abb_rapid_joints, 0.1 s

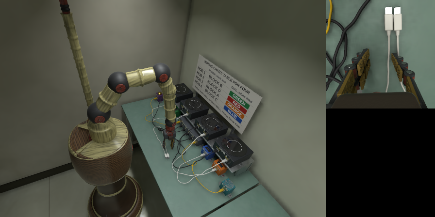R joints -1 35 36 100 -18 9 114, 494 -4 21, 0 -5 -100, -100 9 -1, 51. Torso joints 378. Base. Camera 124 -779 1164, 27 71 -65, 95 -30 7
MoveAbsJ [-1.1,35.2,36.3,99.9,-18.3,8.6,114.2], vmax, fine, tool0;
g_MoveTo 50.6;
Set_torso [378.0];
Set_base [0.0,0.0,0.0];

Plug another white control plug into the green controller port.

MoveAbsJ [-0.5,33.2,39.3,100.3,-21.5,7.6,116.9], vmax, fine, tool0;
g_MoveTo 50.1;
Set_base [0.1,0.0,0.0];
